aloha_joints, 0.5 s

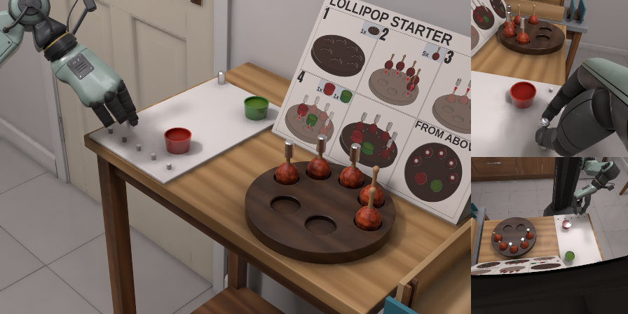R joints 20 -2 123 -41 -100 94, 434 -278 912, 38 -22 -90, -51 -86 -1, 4, tips 19 38 149, 21 70 150, 8 53 80, -13 49 72. Torso joints 660. Camera -548 -942 1602, 76 34 -56, 42 -91 2
[0.346, -0.038, 2.151, -0.723, -1.745, 1.648, 0.03, 0.019, 0.038, 0.149, 0.021, 0.070, 0.150, 0.008, 0.053, 0.080, -0.013, 0.049, 0.072, 0.660]

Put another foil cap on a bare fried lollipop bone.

[0.619, 0.145, 2.026, -0.631, -1.672, 1.459, 0.00, 0.021, 0.044, 0.147, 0.022, 0.065, 0.149, 0.008, 0.053, 0.080, -0.013, 0.050, 0.072, 0.660]
